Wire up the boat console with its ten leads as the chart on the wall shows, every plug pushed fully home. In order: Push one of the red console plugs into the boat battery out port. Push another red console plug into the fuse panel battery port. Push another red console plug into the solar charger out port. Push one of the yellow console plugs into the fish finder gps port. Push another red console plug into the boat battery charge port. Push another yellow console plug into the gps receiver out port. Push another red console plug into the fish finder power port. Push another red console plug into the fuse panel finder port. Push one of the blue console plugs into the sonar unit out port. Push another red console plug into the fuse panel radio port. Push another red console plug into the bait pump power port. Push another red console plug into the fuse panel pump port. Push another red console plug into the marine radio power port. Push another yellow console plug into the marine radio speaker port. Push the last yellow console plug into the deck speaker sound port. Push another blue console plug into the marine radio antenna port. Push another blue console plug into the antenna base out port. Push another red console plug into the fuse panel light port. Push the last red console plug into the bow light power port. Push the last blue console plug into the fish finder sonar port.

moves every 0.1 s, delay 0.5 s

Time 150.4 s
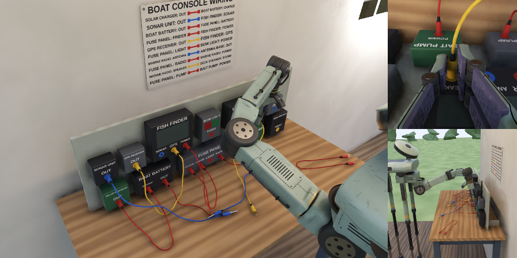C534 R567667513487598518419500442015e532630426

R516477476500501500500
R520473470500508500500
R523473463499518500500e493488483
R518481461499528500500e487496480
R507495465499535500500e480511480
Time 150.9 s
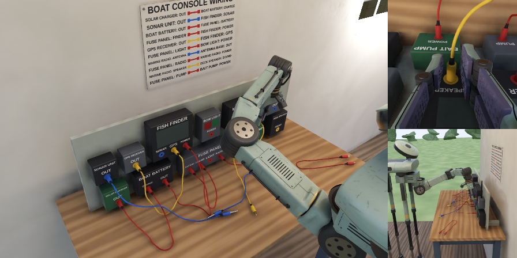C534 R569665510487598517419500442023e531627424

R497505469498540501500e477523481
R491509473499542501500e477528482
R489510475499542501500e479520476
R488509475499542501500e482516475
R488507475499541500500e484513473
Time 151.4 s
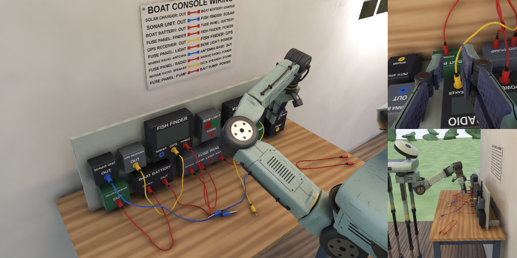C534 R579653492493597521405499470023e525625414

R488507477500540500500e487510474
R488508476500541501500e489507474
R488510475500541501500e491507476
R488511475500541501500e492505475
R488511476500540500500e494503477
